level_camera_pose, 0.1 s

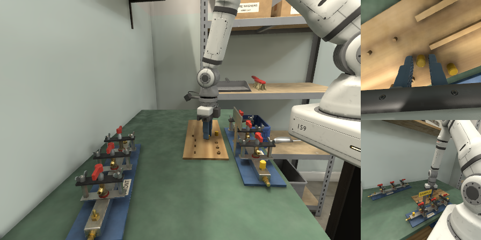R 99 294 694, 0 100 0, 45 0 89, 25. Base. Camera 320, -1 31 95, 100 3 0
R525573424500600500545500589025 B500500500

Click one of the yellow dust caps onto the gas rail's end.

R525574424500600500545500589000
